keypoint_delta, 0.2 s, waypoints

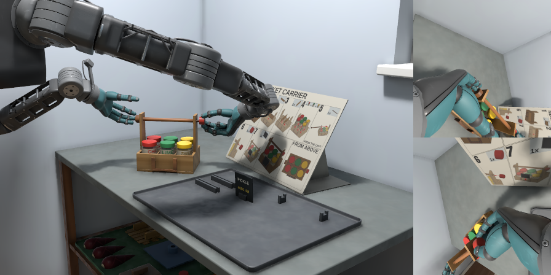R -2 309 1423, -98 0 18, 8 90 42, 18, tips 15 28 125, 23 61 125, 7 62 126, -11 44 55. L -237 264 1421, 97 23 11, 23 -60 -77, 96, tips 15 12 123, 21 -106 124, 4 -106 125, -13 -107 122. Base. Camera 474, 0 25 97, 100 0 0

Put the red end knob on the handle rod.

R495500501501513506499486494t501515496i499493498m500491496r500500500 L503500500t500500500 B500500500
